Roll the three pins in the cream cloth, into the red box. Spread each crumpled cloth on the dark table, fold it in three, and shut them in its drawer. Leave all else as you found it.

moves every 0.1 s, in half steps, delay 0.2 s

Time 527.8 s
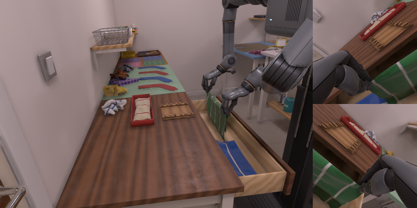C524 R572619559481598506402482493000t516539625i524551625m506550625r487548621e611493582 L578619479482598499598518507000t515463624i524450625m506451626r487452621e590549398

R476518499504500500500 L478518499
R478518499 L478518497
R480518497504500502500 L478516497
R480516497504502502500 L480518497502500502500
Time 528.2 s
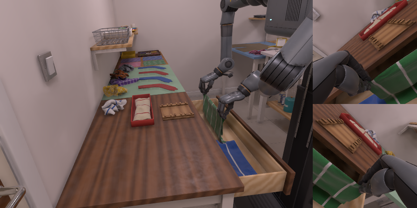C524 R568623558480598508402481493000t516539625i524551625m506550625r487548621e609498581 L574623479481598499598519507000t515463624i524450625m506451626r487452621e589548398

R482518497504502502500 L482518497
R484518499 L484518499
R484518499502500502500 L484516499
R484516497502500502500 L484516499502500502500
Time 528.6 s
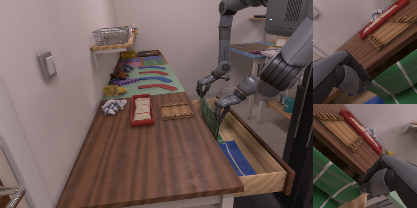C524 R563627558479597511402480493000t516539625i524552625m506550625r487548621e606502580 L569627478481598500598519507000t515463624i524450625m506451626r487452621e589548398

R484516497504500502500 L484516497
R484516497 L486516497500502502500e496498508
R486514497 L486516497500502502500e496498508
R488514499502502502500 L486514499502500502500e500500506
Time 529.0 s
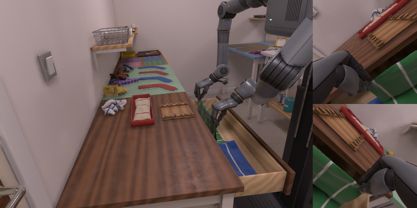C524 R560631558478597513402479493000t516539625i524552625m506550625r487548621e605507578 L566631478480598501598520507000t515463624i524450625m506451626r487452621e589549399

R488514499 L488514499
R488512499502500502500 L490512500500500502500
R490512498 L490512498
R492510500502500502500 L492510498
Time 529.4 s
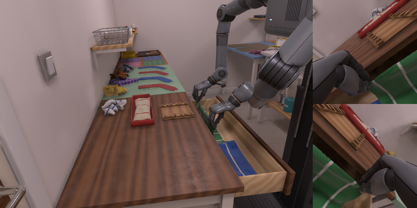C524 R557634558477596514403478494000t516539625i524552625m506550625r487548621e603510577 L562634478478598501597521507000t515463624i524450625m506451626r487452621e589548401

R494506500 L494506500
L498502500
hold
hold
